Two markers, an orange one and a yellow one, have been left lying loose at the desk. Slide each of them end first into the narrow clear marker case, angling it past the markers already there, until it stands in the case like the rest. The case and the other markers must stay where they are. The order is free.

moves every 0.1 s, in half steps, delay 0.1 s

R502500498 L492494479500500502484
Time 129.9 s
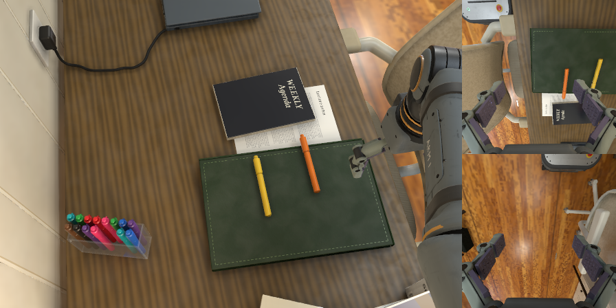C564 R711673354500600500401500484106e724644274 L558664322503600498401503485106e546586240

L477496494
L470498504503498504460
R502502498 L462502524503498504460
L448506545502498502460
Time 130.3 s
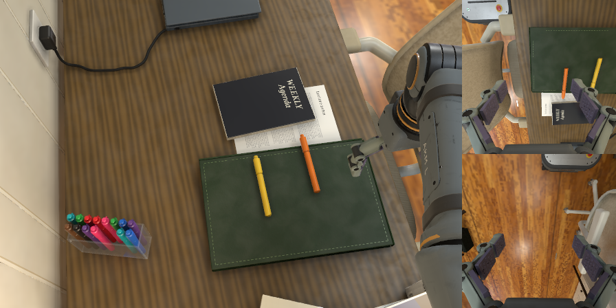C564 R711673354500600500401500484106e724644274 L555664325502600498401502484090e550597240

L438510567500498502460
L430512581498500500460
L428514591496500503468
L427516596496500503500
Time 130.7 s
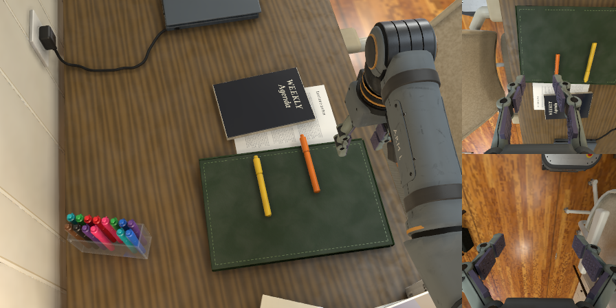C564 R711673354500600500401500484106e724644274 L543666338503600497401503484032e561617256

L432518590496498503500
L437522583496498503500
L449522565497500505500
L464520546
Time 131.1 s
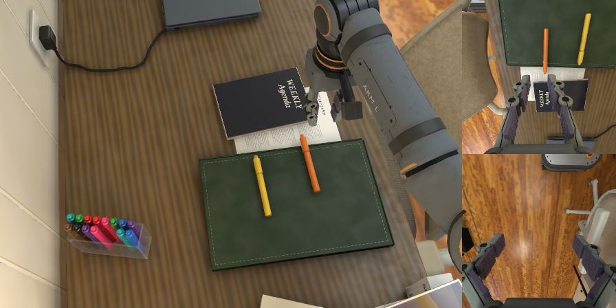C564 R711673354500600500401500484106e724644274 L533669351504600494402503483030e567618274

L483512526
L491504508501500506500
hold
L500498492
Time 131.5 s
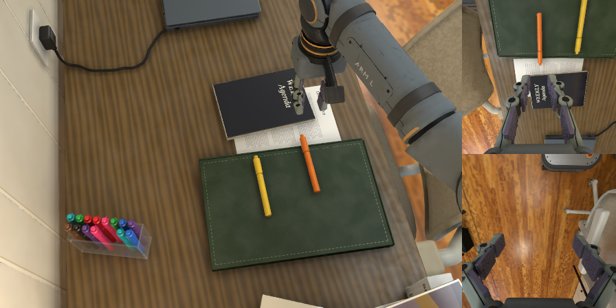C564 R711673354500600500401500484106e724644274 L529672357502600493401501484030e571614287

hold
hold
hold
hold
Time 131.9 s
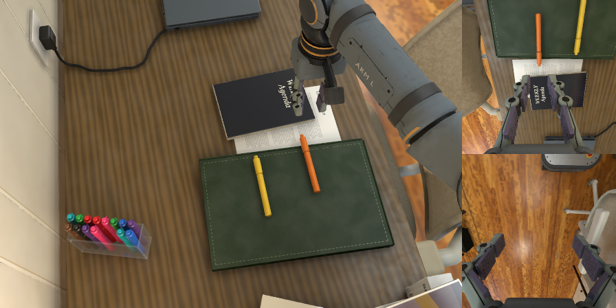C564 R711673354500600500401500484106e724644274 L529672357502600492401501484030e571614287

L503490493
L505490493
hold
hold
L503490495
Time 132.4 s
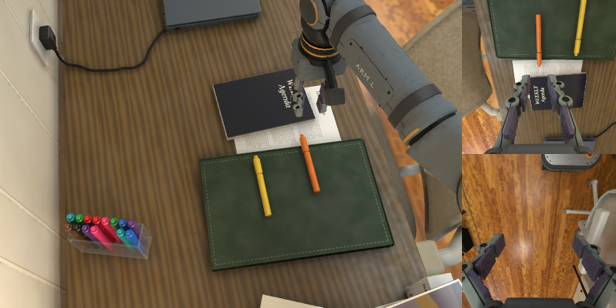C564 R711673354500600500401500484106e724644274 L529672357502600492401501484030e571614286

hold
hold
R503504495 L503494495
R503514495e496506533 L503504495e515482546
R503530495e496524533 L503520495e515500546
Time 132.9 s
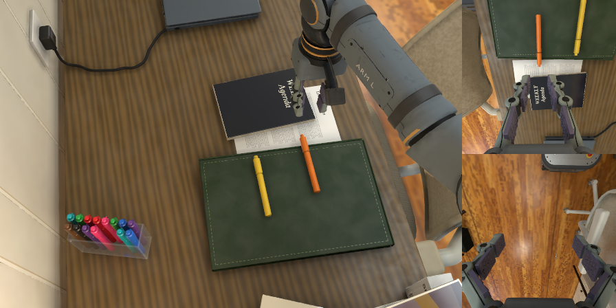C564 R711673354500600500401500484106e724644274 L529672357502600492401501484030e571614286

R502550498e494540534 L503542493e515516546
R502566498e496548531 L502558491e515526548
R502566498e496550531 L502562491e515526548
R502560498e496550531 L504556491e515526546
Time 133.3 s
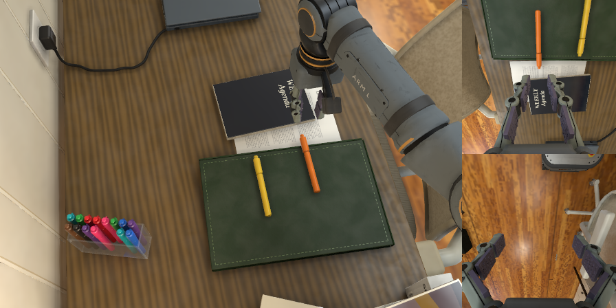C564 R711682354500600500401500484106e724652274 L529681357502600493401501484030e571622287

R502554498e494550534 L504550491e513526544
R502550498e494550534 L504546491e513526544
R501542496e495550536 L502536491e510526543
L502520491
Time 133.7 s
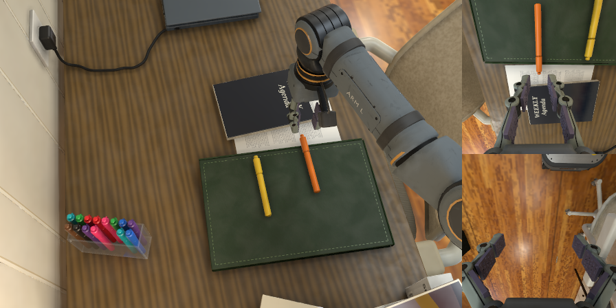C564 R711691354500600500401500484106e724660274 L529690357502600493401501484030e571630287

hold
R504504497
L503494493502498500500
hold
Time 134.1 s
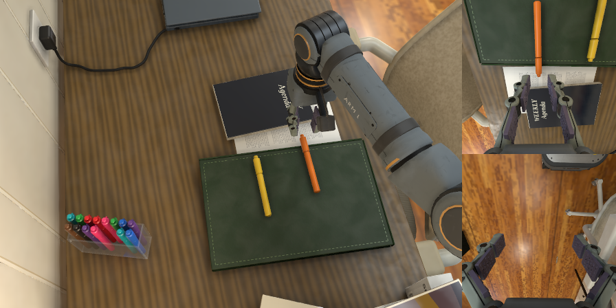C564 R711692354500600500401500484106e724663274 L529691357502600493401501484030e571633286

R502504498
L504498491
L504504491
L505510493500498502500
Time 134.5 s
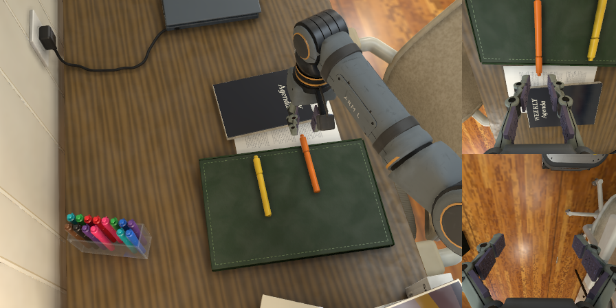C564 R711692354500600500401500484106e724663274 L529691357502600493401501484030e571632287

L506520497
L506530499501500504500
L506534497
L507532493
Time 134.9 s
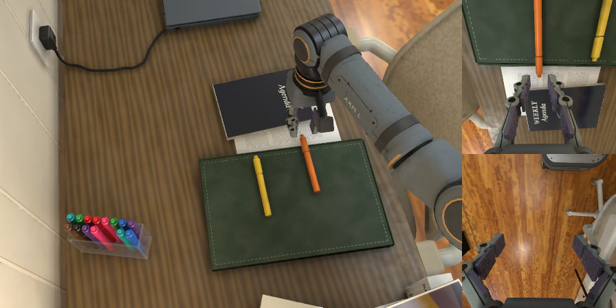C564 R711692354500600500401500484106e724663274 L529695358501600492401500484030e573632289

L504522491
hold
L505498493
L507492493502500502477
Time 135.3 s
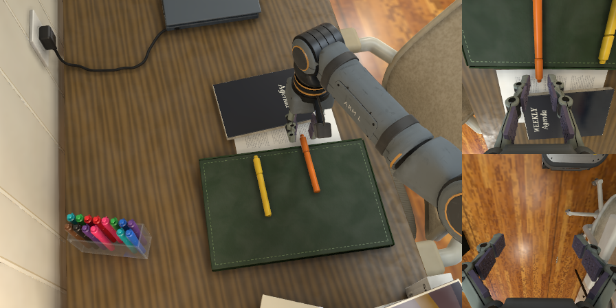C564 R711692354500600500401500484106e724663274 L529699358501600491401500484030e573632290

hold
L505488495
hold
hold
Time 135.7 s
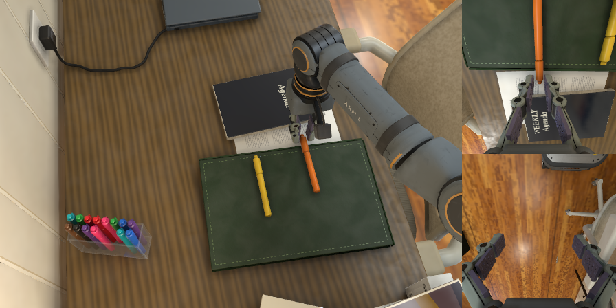C564 R711692354500600500401500484106e724663274 L530700357502600491401500484012e573632290

hold
hold
hold
L499480494505492507500
L492472489509486513500
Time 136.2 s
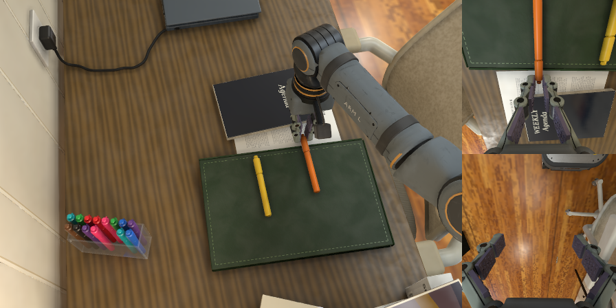C564 R711692354500600500401500484106e724663274 L529699357501600491401500484012e573632290

L477456484516478521500
L464440481522474528500
L449428477525472534500
L437426471525472534500
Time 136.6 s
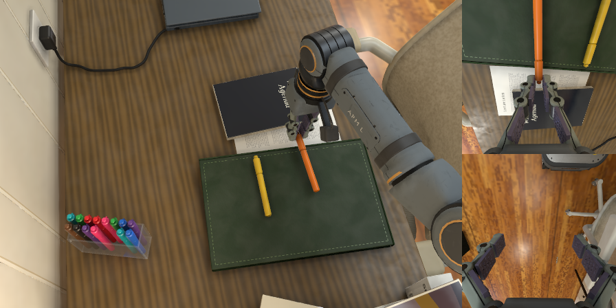C564 R711692354500600500401500484106e724663274 L526693356490599498404490473012e571636282

L428430465523470532500
L422430464524472532500
L420432465525472534500
L418434463525472534500
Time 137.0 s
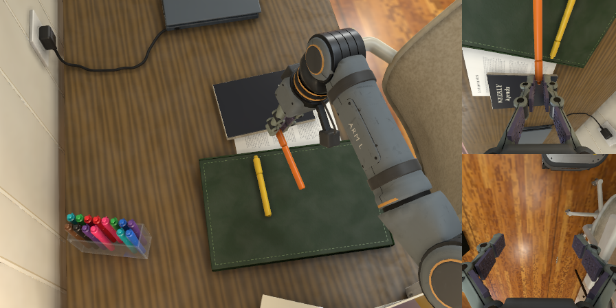C564 R711692354500600500401500484106e724663274 L513680351469595509414476455012e563635267

L415436461523470534500
L415438461523470534500
L415440461523470534500
L415440461523470536500
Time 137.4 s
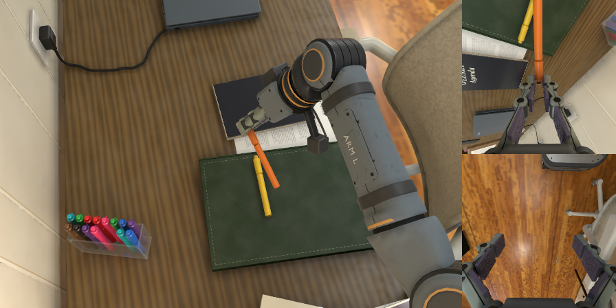C564 R711692354500600500401500484106e724663274 L499670347450586513428468438012e557629258

L415440459525470536500
L416442455525472536500
L418444453525472534500
L419446450523472534500
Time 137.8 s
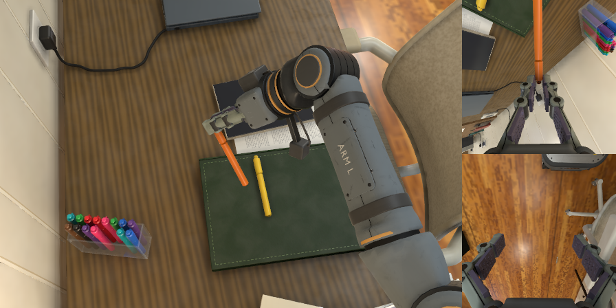C564 R711692354500600500401500484106e724663274 L485661342432572515446465424012e552623252

L421446448523470534500
L424446443523470536500
L425448439525470536500
L426448435525472536500
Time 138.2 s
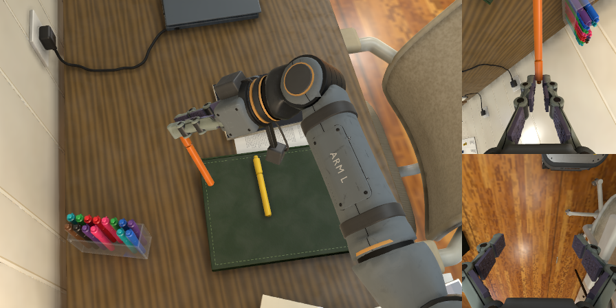C564 R711692354500600500401500484106e724663274 L474654336420559511463466413012e551620250

L428448430525472534500
L431450426523472534500
L434454421523470534500
L437458416523470536500
